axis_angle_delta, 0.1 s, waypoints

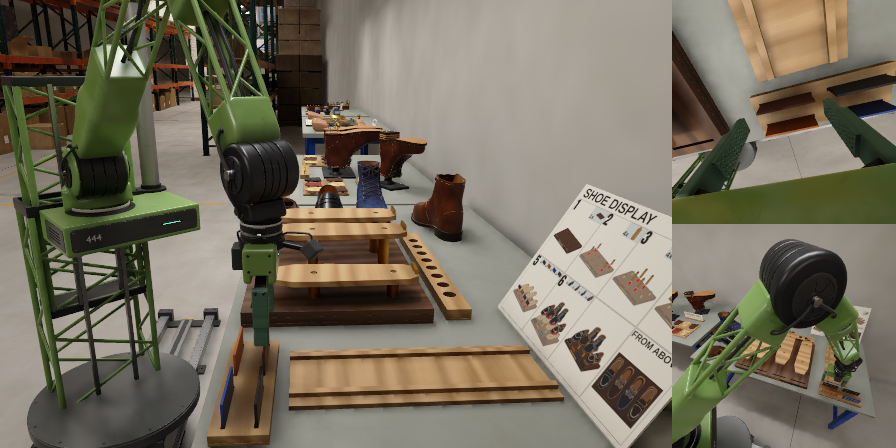R 836 -27 86, 0 0 -100, 76 -65 0, 100. Base. Camera 1433 -447 467, -69 67 -29, 69 72 1

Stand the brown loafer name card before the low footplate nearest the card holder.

position: 0.0 0.1 -0.6; rotation: 0.21 -0.67 0.71 0.7
base: 0.0 0.0 0.0
